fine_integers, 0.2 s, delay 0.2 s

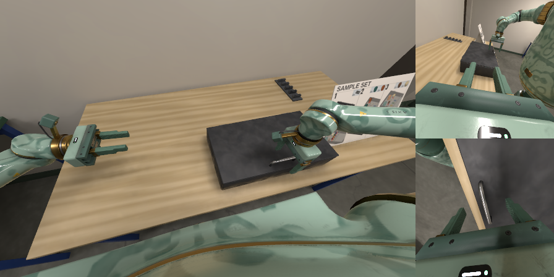R 279 -354 140, -4 0 -100, 100 -2 -4, 90. L 403 169 265, -3 -99 -11, -100 2 1, 40. Base. Head -14 55. Camera 122 -17 604, 56 -14 -82, -24 -97 0
27893,-35447,13987,-22226,-21795,520,8984,40307,16939,26493,12744,-12968,11313,3962,0,0,0,-2418,9607

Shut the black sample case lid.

28361,-36136,18326,-22225,-21814,499,11000,40329,16957,26484,12746,-12973,11318,3962,14,-1,0,-2416,9607
